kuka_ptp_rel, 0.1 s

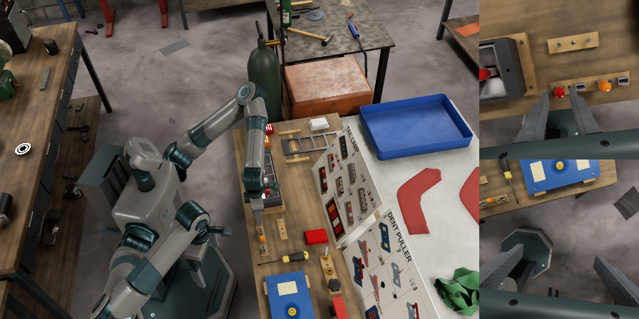R joints 148 48 -101 100 -45 115 -122, 416 -300 346, 0 0 -100, 0 -100 0, 128. L joints 130 25 -115 121 120 -68 104, 462 79 63, 0 0 -100, 37 -93 0, 36. Torso joints 527. Base. Camera 805 -856 1541, -25 62 -75, 96 26 -11

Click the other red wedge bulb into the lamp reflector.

L: PTP_REL {A1 -0.30, A2 -0.06, A3 -0.20, A4 0.27, A5 -0.50, A6 0.35, A7 0.35}
